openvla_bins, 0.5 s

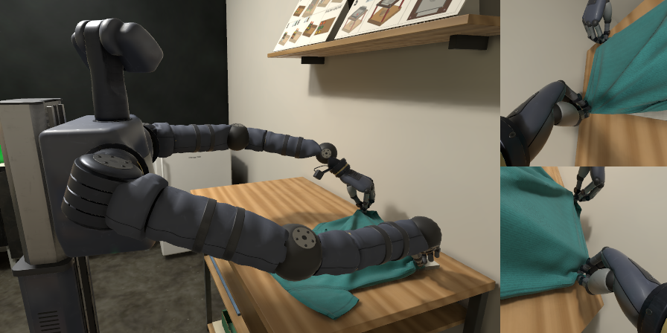R 445 251 844, 38 83 42, 25 -52 81, 0, tips 15 45 123, 21 57 127, 3 52 124, -13 56 122, -28 56 110. L 378 140 1075, 28 88 38, -74 -5 67, 0, tips 14 -44 124, 22 -53 127, 3 -44 123, -13 -47 122, -28 -49 109. Base. Camera 1300, -1 -97 -26

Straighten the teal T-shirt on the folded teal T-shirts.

128 128 128 128 128 128 71 128 120 128 128 133 127 129 133 128 129 129 127 129 132 127 128 128 128 128 128 128 0 128 128 128 128 128 128 128 128 128 128 128 128 128 128 128 128 128 128
